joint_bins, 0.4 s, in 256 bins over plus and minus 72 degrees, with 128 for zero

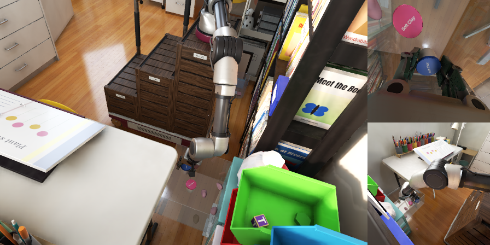R joints 71 89 57 -12 49 -153, 360 -700 496, -22 19 -96, -97 -3 22, 50. Camera 473 -1341 1492, -16 67 -73, 94 33 9

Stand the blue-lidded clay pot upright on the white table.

126 116 126 139 143 147 88
